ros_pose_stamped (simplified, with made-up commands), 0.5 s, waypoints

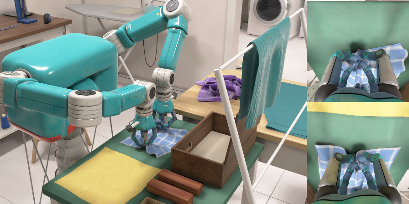R 378 11 9, 0 -1 -100, -69 72 -1, 9, tips 0 -12 120, 11 0 118, 0 10 119, -8 0 118. L 373 155 9, 0 -1 -100, 72 70 -1, 17, tips 0 16 118, 9 0 115, 0 -14 117, -14 0 117. Base. Camera 1025 -934 737, -48 76 -44, 85 53 -1
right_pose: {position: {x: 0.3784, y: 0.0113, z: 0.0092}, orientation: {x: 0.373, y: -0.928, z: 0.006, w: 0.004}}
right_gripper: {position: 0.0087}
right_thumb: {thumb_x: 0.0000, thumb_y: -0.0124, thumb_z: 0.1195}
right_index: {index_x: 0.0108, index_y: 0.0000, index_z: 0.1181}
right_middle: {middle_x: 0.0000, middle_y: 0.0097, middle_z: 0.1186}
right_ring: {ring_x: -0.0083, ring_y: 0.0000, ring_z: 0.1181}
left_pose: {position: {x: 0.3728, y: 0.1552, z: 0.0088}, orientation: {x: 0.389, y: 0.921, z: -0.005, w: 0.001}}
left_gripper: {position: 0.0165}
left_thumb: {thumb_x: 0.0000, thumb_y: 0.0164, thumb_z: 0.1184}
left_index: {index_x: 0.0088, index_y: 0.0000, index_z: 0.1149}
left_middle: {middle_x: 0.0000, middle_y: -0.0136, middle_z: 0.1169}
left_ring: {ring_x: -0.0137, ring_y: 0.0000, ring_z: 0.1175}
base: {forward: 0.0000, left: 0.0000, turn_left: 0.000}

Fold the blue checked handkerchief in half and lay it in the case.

right_pose: {position: {x: 0.3769, y: 0.0115, z: 0.0023}, orientation: {x: 0.374, y: -0.927, z: 0.005, w: 0.006}}
right_gripper: {position: 0.0000}
right_thumb: {thumb_x: 0.0000, thumb_y: -0.0024, thumb_z: 0.1146}
right_index: {index_x: -0.0053, index_y: 0.0000, index_z: 0.1105}
right_middle: {middle_x: 0.0000, middle_y: -0.0053, middle_z: 0.1107}
right_ring: {ring_x: 0.0057, ring_y: 0.0000, ring_z: 0.1104}
left_pose: {position: {x: 0.3723, y: 0.1570, z: 0.0033}, orientation: {x: 0.389, y: 0.921, z: -0.005, w: -0.003}}
left_gripper: {position: 0.0000}
left_thumb: {thumb_x: 0.0000, thumb_y: 0.0044, thumb_z: 0.1153}
left_index: {index_x: -0.0010, index_y: 0.0000, index_z: 0.1122}
left_middle: {middle_x: 0.0000, middle_y: 0.0040, middle_z: 0.1111}
left_ring: {ring_x: 0.0037, ring_y: 0.0000, ring_z: 0.1105}
